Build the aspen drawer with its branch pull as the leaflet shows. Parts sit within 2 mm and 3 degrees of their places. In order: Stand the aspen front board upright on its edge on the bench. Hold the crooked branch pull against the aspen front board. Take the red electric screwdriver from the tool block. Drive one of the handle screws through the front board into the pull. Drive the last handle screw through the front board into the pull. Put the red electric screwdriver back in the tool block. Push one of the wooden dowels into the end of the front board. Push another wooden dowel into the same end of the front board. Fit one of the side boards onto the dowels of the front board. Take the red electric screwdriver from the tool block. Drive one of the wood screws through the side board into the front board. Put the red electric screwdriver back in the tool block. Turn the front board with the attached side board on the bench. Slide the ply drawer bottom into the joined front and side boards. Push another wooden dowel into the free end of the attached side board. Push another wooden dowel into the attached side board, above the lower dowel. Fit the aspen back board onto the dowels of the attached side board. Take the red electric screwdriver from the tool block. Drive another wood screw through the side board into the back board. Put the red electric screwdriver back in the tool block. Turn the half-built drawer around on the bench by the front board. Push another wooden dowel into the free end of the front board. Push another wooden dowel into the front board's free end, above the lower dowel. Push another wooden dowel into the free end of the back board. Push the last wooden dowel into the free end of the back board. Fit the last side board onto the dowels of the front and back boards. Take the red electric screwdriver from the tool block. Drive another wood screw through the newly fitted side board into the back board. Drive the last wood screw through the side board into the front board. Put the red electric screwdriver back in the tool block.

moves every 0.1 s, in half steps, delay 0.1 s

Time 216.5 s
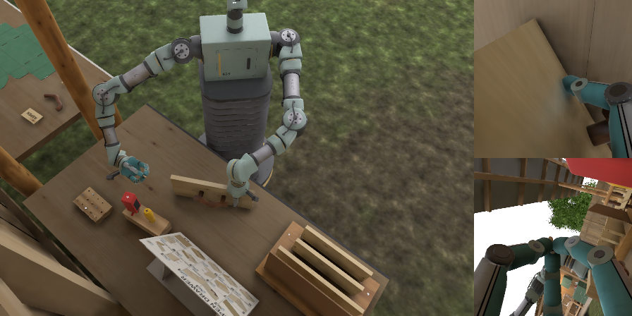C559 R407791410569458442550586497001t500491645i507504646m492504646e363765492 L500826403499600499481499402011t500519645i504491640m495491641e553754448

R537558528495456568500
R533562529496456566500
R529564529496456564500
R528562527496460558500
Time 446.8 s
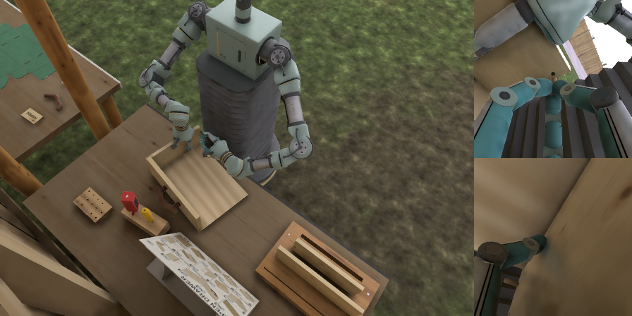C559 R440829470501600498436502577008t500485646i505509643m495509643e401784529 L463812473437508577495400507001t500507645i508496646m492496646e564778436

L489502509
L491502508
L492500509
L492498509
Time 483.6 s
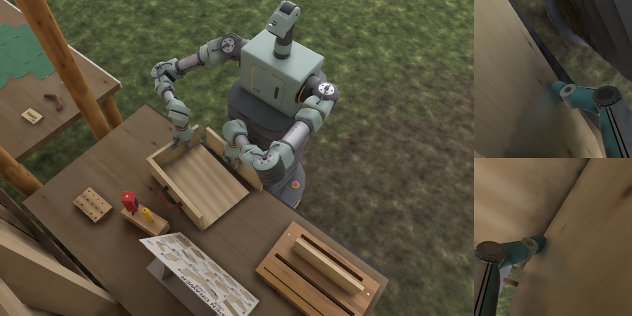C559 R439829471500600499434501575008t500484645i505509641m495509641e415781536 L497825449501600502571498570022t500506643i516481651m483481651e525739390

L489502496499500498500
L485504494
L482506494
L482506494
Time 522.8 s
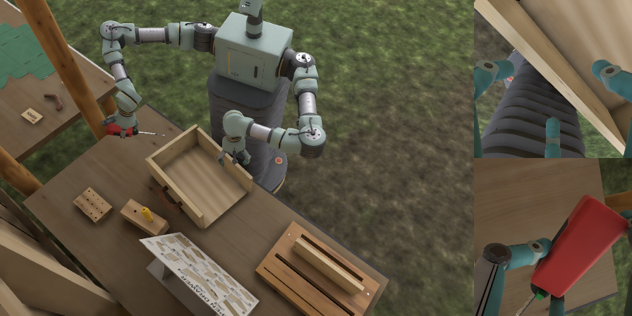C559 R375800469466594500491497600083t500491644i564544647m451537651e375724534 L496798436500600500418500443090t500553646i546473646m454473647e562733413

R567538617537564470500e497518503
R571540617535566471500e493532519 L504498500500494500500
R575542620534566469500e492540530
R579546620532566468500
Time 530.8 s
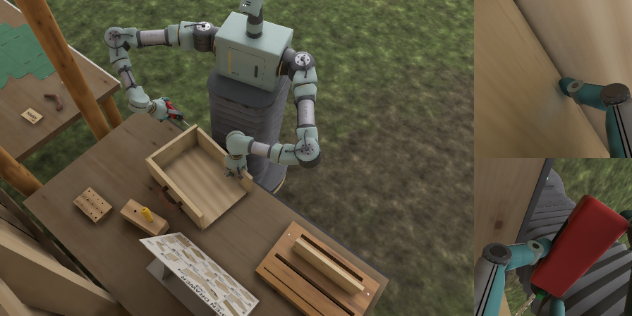C559 R419823513540582540558443558083t500491644i564544647m451536651e373740546 L497829435499600499426499432008t500515645i505491641m495491641e563755414

R509496491
R512496488
R510496489
R508496490
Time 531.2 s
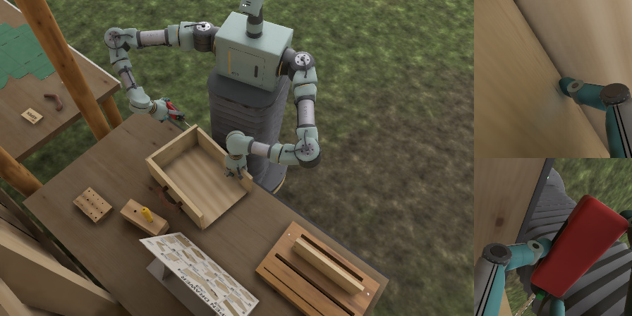C559 R420823512540582540558443558083t500491644i564544647m451536651e373740545 L497829435499600499426499432008t500515645i505491641m495491641e563755414

R508496490
R510496489
R510496489
R511496491
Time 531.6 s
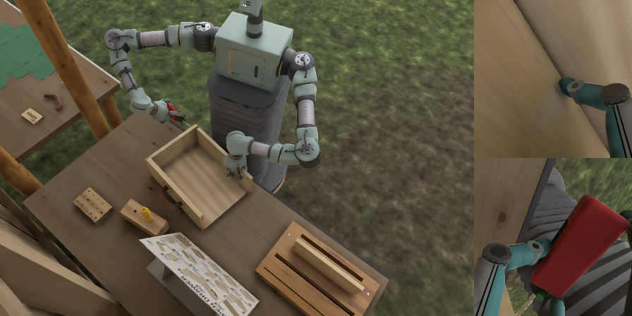C559 R421823510540582540558443558083t500491644i564544647m451536651e373740543 L497829435499600499426499432008t500515645i505491641m495491641e563755414

R511496491
R512496488
hold
R512494488
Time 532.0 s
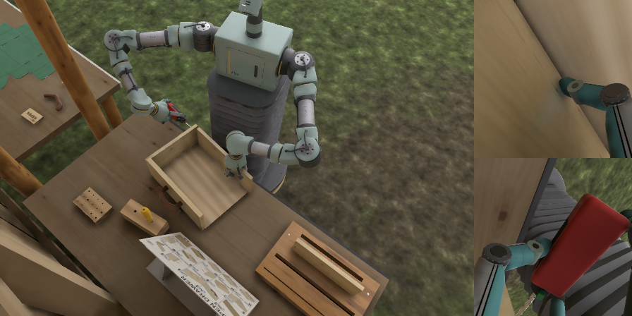C559 R421824510540582540558443558083t500491644i565543647m452537651e373740541 L497829435499600499427498432008t500515645i505491641m495491641e564755414

R514494487
hold
R514494487
R514494487
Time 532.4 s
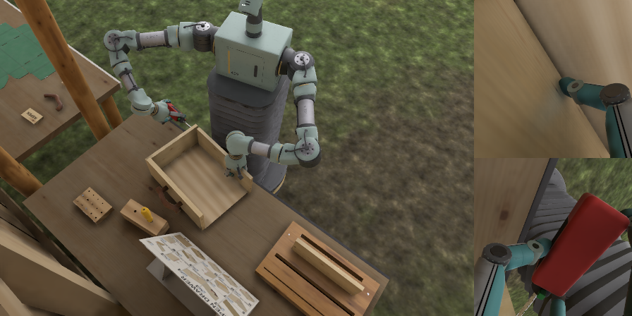C559 R421824510540582540558443559083t500491644i565543647m453537651e373740541 L497829435499600499427499432008t500515645i505491641m495491641e564755414

R516494486
R516494486501502497500
hold
hold
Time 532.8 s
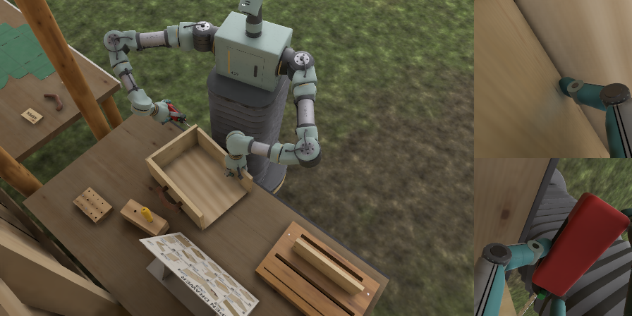C559 R421824509540582540558443558082t500491644i566543647m453537651e373741540 L497829435499600499427499432008t500515645i505491641m495491641e564755414

hold
R515492489
R517492488
R516492486
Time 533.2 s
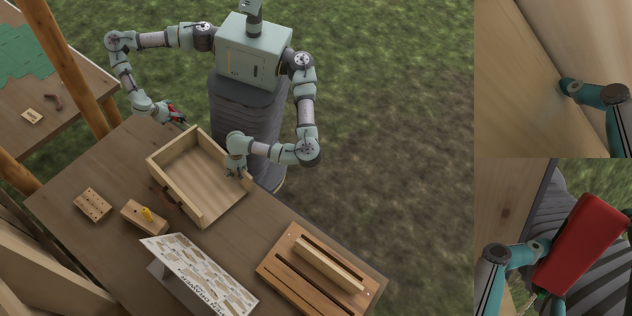C559 R422824509540582540558443558082t500491644i565543647m453537651e373741540 L498829435499600499427499432008t500515645i505491641m495491641e564755414

hold
hold
hold
R516494486
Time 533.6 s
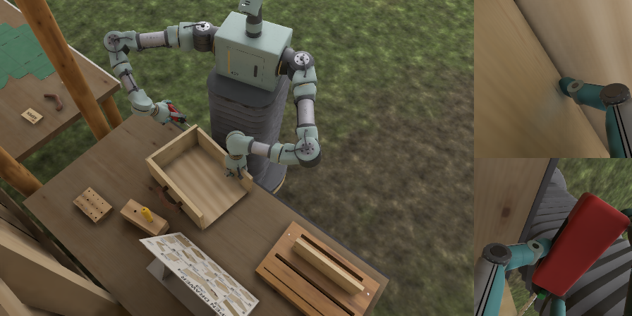C559 R422824509540582540558443558082t500491644i565543647m453537651e373741540 L498829435499600499427498432008t500515645i505491641m495491641e564755414

hold
hold
hold
R517492488
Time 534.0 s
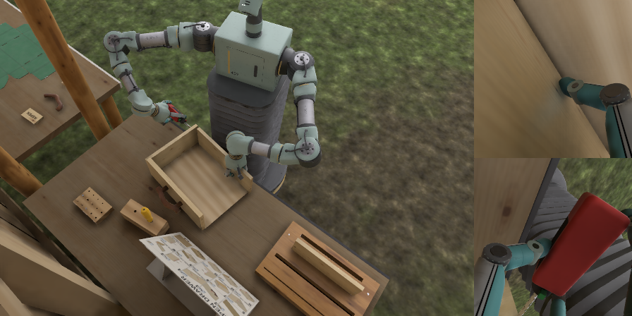C559 R422824508540582540558443558082t500491644i565543647m453537651e373741539 L498829435499600499427499432008t500515645i505491641m495491641e564755414

hold
R517492488
hold
hold
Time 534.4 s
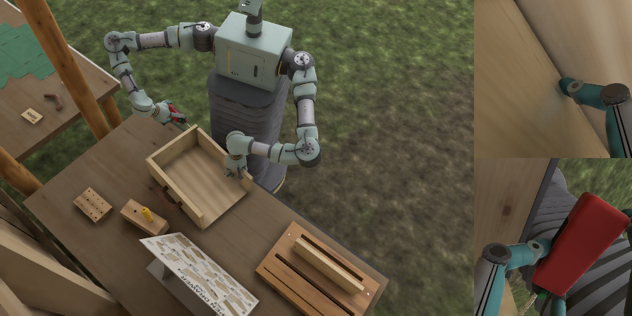C559 R422824508540582540558443558082t500491644i565543647m453537651e373741539 L498829435499600499427499432008t500515645i505491641m495491641e564755414

R516492486
R516492486501502497500
hold
hold
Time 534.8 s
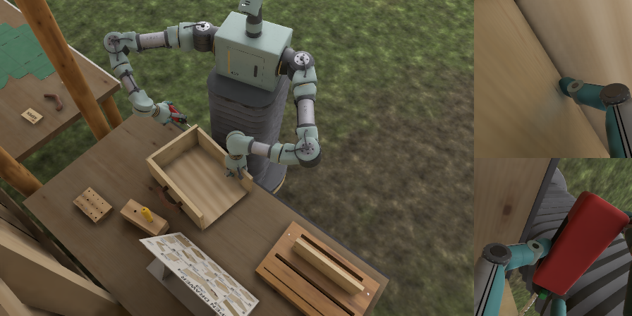C559 R423824508539583540558444558080t500491644i562542648m454537651e373741538 L498829435499600499427499432008t500515645i505491641m495491641e564755414

hold
hold
R516492486
hold
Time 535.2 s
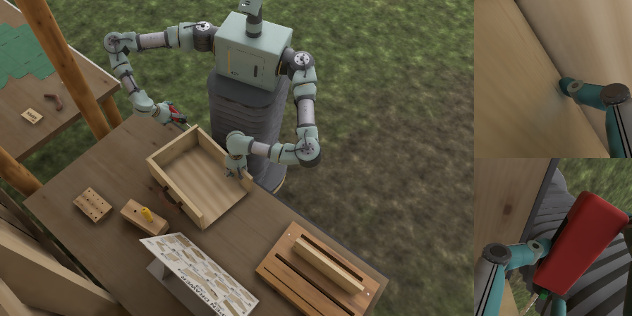C559 R423824508539583540559444558079t500491644i561542649m454538651e373741538 L498829435499600499427499432008t500515645i505491641m495491641e564755414

hold
hold
R516490486
hold
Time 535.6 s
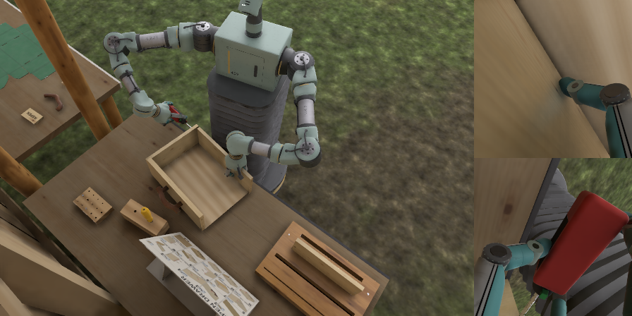C559 R423824508539583540559444558079t500491644i561542649m454538651e373741538 L498829435499600499427498432008t500515645i505491641m495491641e564755414

R516490486
hold
hold
R516490486
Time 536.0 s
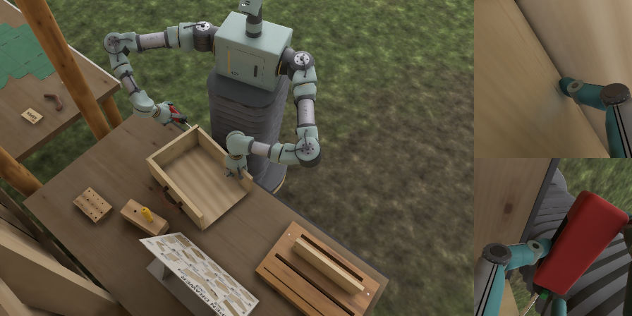C559 R423824508539583541559444558079t500491644i561542649m454538651e373741537 L498829435499600499427498432008t500515645i505491641m495491641e564755414

hold
R516492486
hold
R516492486
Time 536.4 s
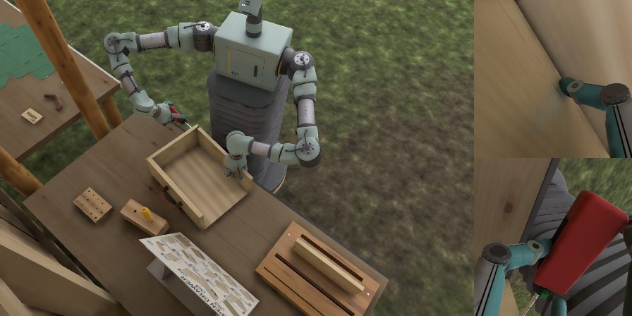C559 R423824507539583541559444558079t500491644i560542649m455538651e373741537 L498829435499600499427498432008t500515645i505491641m496491641e564755414

R516490486
R516490486
R516490486
hold
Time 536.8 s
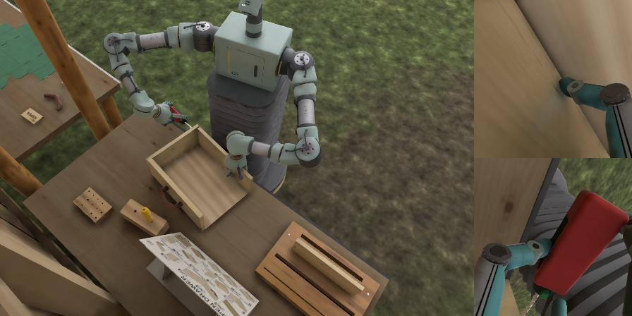C559 R424824507539583541559444558078t500491644i560541649m455538651e373741537 L498829435499600499427498432008t500515645i505491641m496491641e564755414

R516490486
hold
R516490486
hold
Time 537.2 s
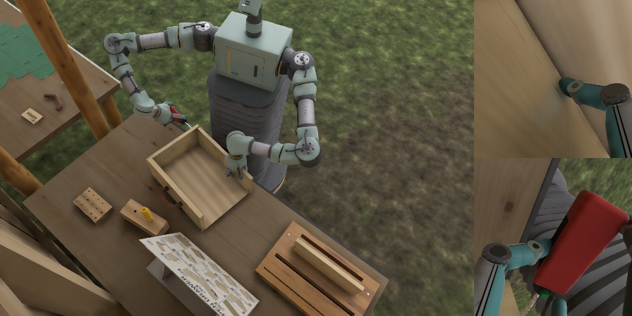C559 R424824507539583541559444558078t500491644i560541649m455538651e373741537 L498829435499600499427498432008t500515645i505491641m496491641e564755414

R516490486 L503528503
hold
R516490486
hold
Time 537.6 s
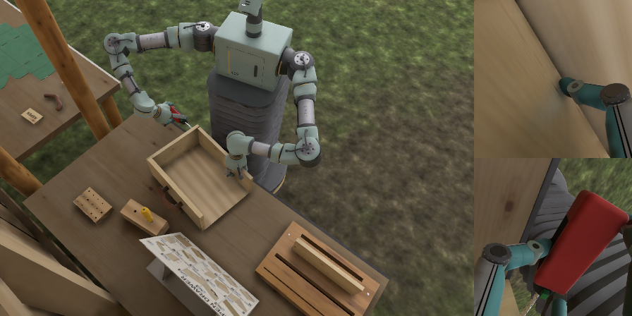C559 R424824507538583541559444558078t500491644i560541649m455538651e373741536 L498829435499600499427498432008t500515645i505491641m496491641e564755414

R515490484
hold
hold
R516490486
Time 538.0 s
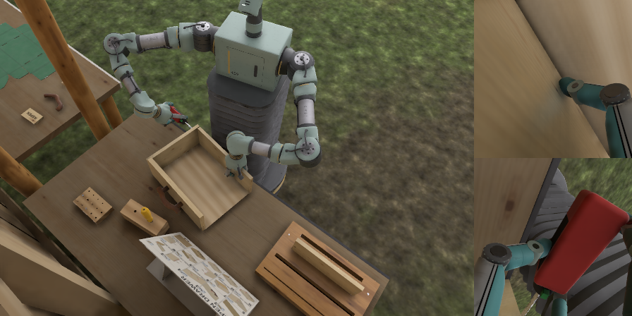C559 R424824507538583541559444559078t500491643i560541649m455539651e373741536 L498829435499600499427498432008t500515645i505491641m496491641e564755414

hold
hold
hold
hold
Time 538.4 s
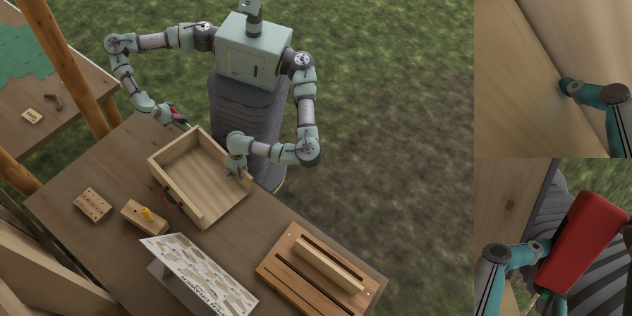C559 R424824507538583541559444559078t500491643i560541649m455539651e373741536 L498829435499600499427498432008t500515645i505491641m496491641e564755414

hold
R516490486
hold
hold
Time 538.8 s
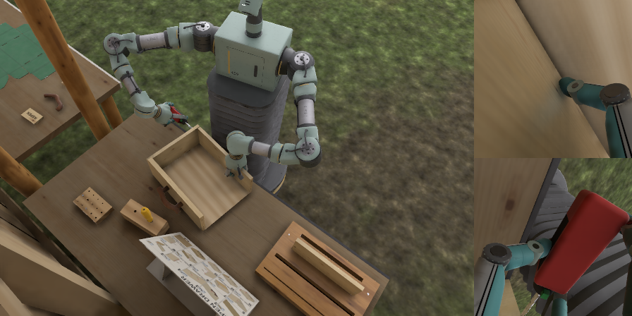C559 R424824507538583541559444559078t500491643i560541649m455539651e373741536 L498829435499600499427498432008t500515645i505491641m496491641e564755414

hold
R515490484
hold
hold
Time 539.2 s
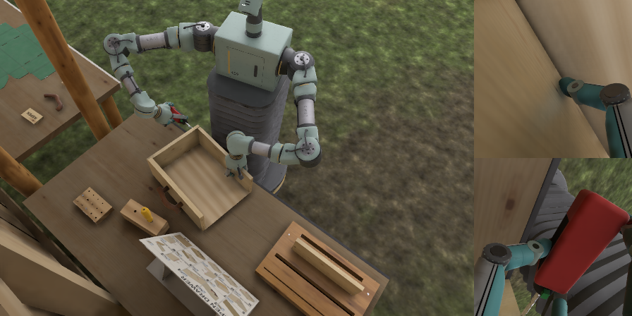C559 R424824506538583541559444559078t500491643i560541649m456539651e373741536 L498829435499600499427498432008t500515645i505491641m496491641e564755414

R516490486
hold
hold
R516490486
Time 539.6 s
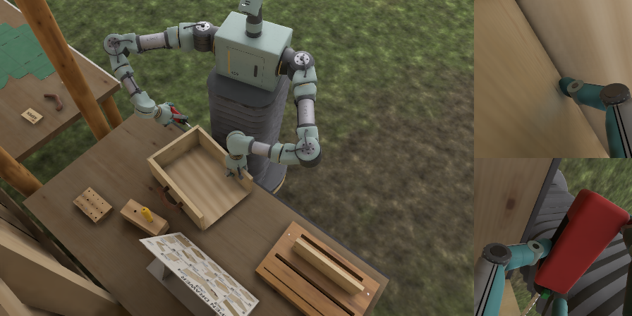C559 R424824506538583541559444559078t500491643i560541649m456539651e374741535 L498829435499600499427498432008t500515645i505491641m496491641e564755414

hold
hold
R516490486
hold
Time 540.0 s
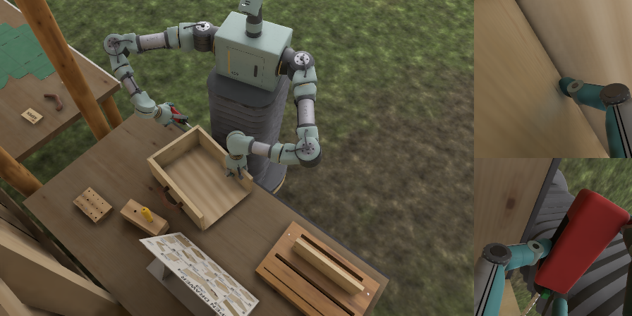C559 R424824506538583541559444559077t500491643i560541649m456539651e374741535 L498829435499600499427498432008t500515645i505491641m496490641e564755414

R515490484
hold
hold
R516490486
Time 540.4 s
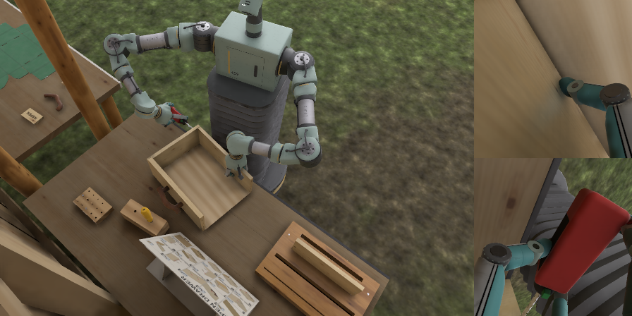C559 R424824506538583541559444559077t500491643i560541649m456539651e374741535 L498829435499600499427498432008t500515645i505491641m496490641e565755414

hold
R516490486
hold
hold
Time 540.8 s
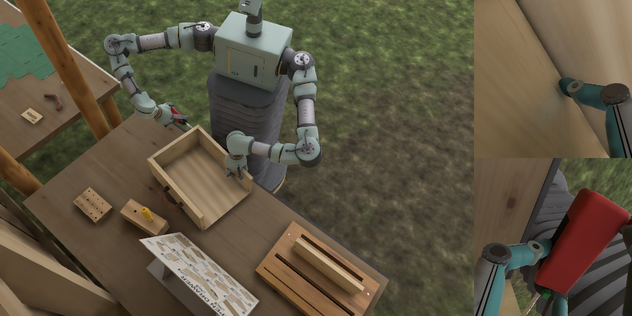C559 R425824506538583541559444559077t500491643i560541649m456539651e374741535 L498829435499600499427498432008t500515645i505491641m496490641e565755414

R517490484
hold
R516490486
hold
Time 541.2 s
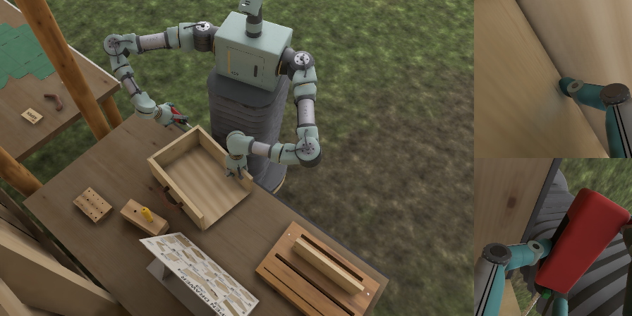C559 R425824506538583541559444559077t500491643i560541649m457539651e374741535 L498829435499600499427498432008t500515645i505491641m496490641e565755414

R516490486
hold
hold
hold
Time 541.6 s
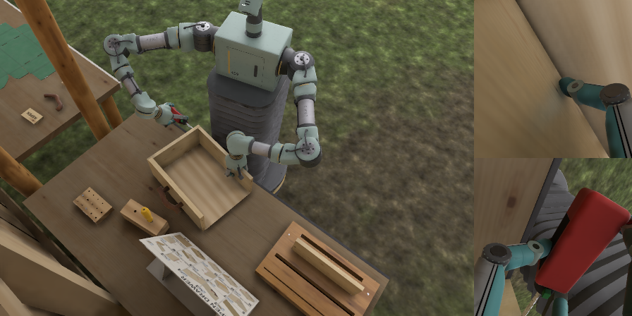C559 R425824506538583541559444559077t500491643i560541649m457539651e374741535 L498829435499600499427498432008t500515645i505491641m496490641e565755414

R515490484
hold
hold
hold
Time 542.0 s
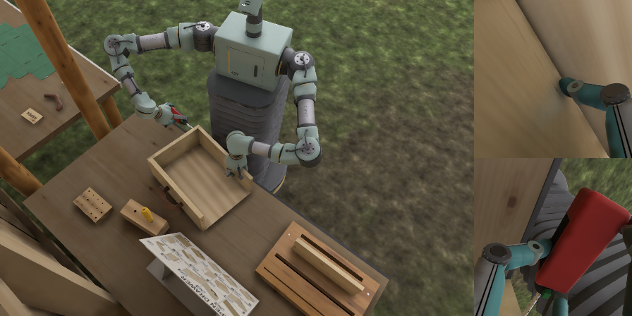C559 R425824506538583541559444559077t500491643i560541649m457539651e374741535 L498829435499600499427498432008t500515645i505491641m496490641e565755414

hold
R518488485
hold
hold
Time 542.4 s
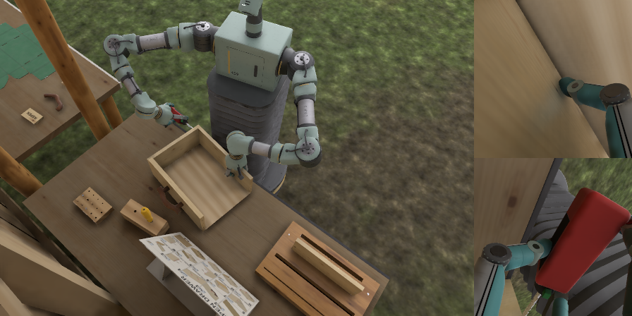C559 R425824506538583541559444559077t500491643i560541649m457539651e374741534 L498829435499600499427498432008t500515645i505490641m496490641e565755414

R516490486
hold
hold
R515490484
hold
